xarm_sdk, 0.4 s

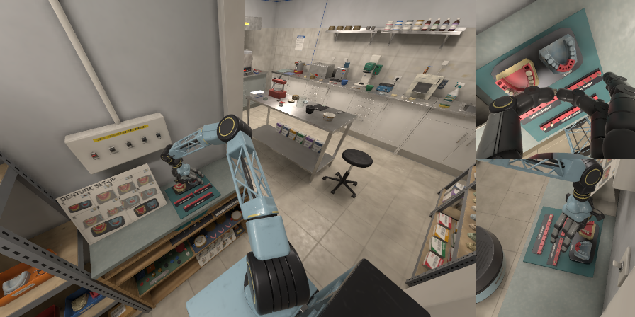R 827 11 81, 0 -20 -98, -45 -87 18, 3, tips 0 -15 158, 30 95 176, 0 12 160, -30 94 176. Camera 11 155 914, 63 -44 -64, -57 -82 0
arm.set_servo_cartesian([827.3, 11.0, 81.1, 169.6, -4.9, -26.4])
arm.set_gripper_position(16)
arm.move_thumb(0.0, -14.6, 158.0)
arm.move_index(30.3, 95.2, 175.9)
arm.move_middle(0.0, 11.5, 160.1)
arm.move_ring(-30.3, 94.4, 176.1)

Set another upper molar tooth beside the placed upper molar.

arm.set_servo_cartesian([878.9, 38.9, 74.8, 169.1, -6.7, -2.2])
arm.set_gripper_position(0)
arm.move_thumb(0.0, -11.7, 156.8)
arm.move_index(30.3, 94.8, 176.0)
arm.move_middle(0.0, 5.7, 157.6)
arm.move_ring(-30.3, 94.0, 176.3)
